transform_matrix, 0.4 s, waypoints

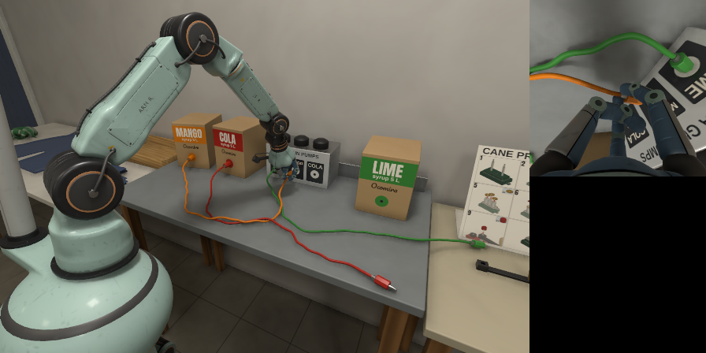R 577 -161 60, 35 -1 -94, 94 0 35, 19, tips 0 27 100, 9 7 147, -12 7 148. Base. Camera -274 -561 532, 78 45 -44, 49 -87 -2
matrix: 0.006 0.937 0.348 0.577 1.000 -0.003 -0.010 -0.161 -0.009 0.348 -0.937 0.060; gripper: 0.019; thumb: 0.000 0.027 0.100; index: 0.009 0.007 0.147; middle: -0.012 0.007 0.148
base: 0.000 0.000 0.000

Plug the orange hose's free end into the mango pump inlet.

matrix: 0.006 0.937 0.349 0.589 1.000 -0.003 -0.010 -0.161 -0.008 0.349 -0.937 0.055; gripper: 0.015; index: -0.010 0.005 0.137; middle: 0.006 0.006 0.139
